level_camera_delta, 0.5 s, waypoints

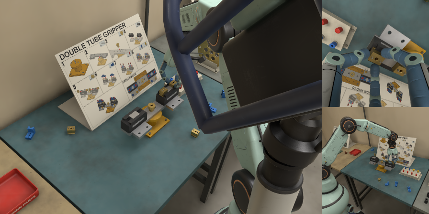R 112 754 941, 0 100 -1, -61 0 -79, 25, tips 0 -20 146, 18 10 146, -19 10 146. Base. Camera 889, 6 69 72, 100 -8 0

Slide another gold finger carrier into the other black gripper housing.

R521476463500540500508t500495501i503502500m497503501 B500499500
